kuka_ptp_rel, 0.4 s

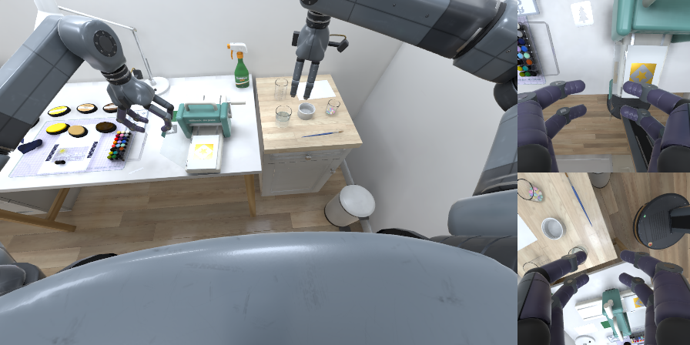R joints 99 50 -91 103 97 -94 -106, 650 -200 1178, 0 0 -100, -94 34 0, 54, tips 22 -37 176, 22 36 176, -22 36 176, -22 -37 176. L joints 53 63 -45 97 -105 103 -67, 586 325 1100, 0 0 -100, -5 -100 0, 56, tips 22 38 162, 22 -38 162, -22 -38 162, -22 38 162. Torso joints 757. Camera 115 -6 1560, 48 -4 -88, -8 -100 0

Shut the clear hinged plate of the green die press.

R: PTP_REL {A1 -0.02, A2 0.00, A3 0.00, A4 -0.07, A5 0.00, A6 0.01, A7 -0.06}
R: GRIP(54.8)
L: PTP_REL {A1 -0.39, A2 -0.25, A3 -0.30, A4 0.05, A5 -0.32, A6 -0.54, A7 0.25}
L: GRIP(45.8)
L: SET_thumb({thumb_x 0.0, thumb_y -7.5, thumb_z -6.1})
L: SET_index({index_x 0.0, index_y 8.8, index_z -5.9})
L: SET_middle({middle_x 0.0, middle_y 9.1, middle_z -5.9})
L: SET_ring({ring_x 0.0, ring_y -9.0, ring_z -5.8})
